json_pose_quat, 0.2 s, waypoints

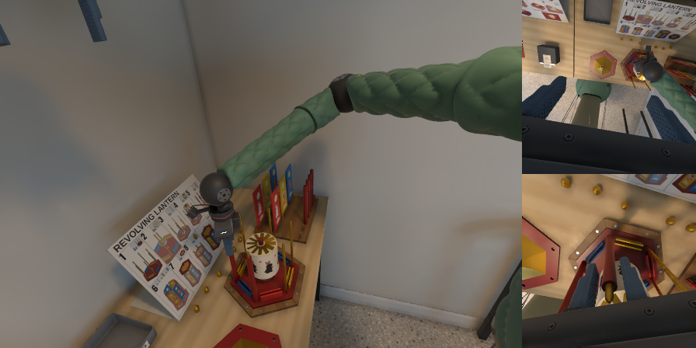R 695 -268 177, 0 0 -100, 53 -85 0, 30. L 737 -65 746, 0 0 -100, 0 -100 0, 110. Base. Camera 350 162 710, 39 -79 -48, -92 -39 -9
{"right": {"position": [0.695, -0.268, 0.177], "rotation": [0.001, -0.961, -0.277, 0.000], "gripper": 0.030}, "left": {"position": [0.737, -0.065, 0.746], "rotation": [0.001, -1.000, 0.000, 0.001], "gripper": 0.110}, "base": [0.000, 0.000, 0.000]}

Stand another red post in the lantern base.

{"right": {"position": [0.696, -0.269, 0.192], "rotation": [-0.001, -0.962, -0.273, -0.002]}, "left": {"position": [0.738, -0.064, 0.746], "rotation": [0.000, -1.000, 0.000, 0.001]}}
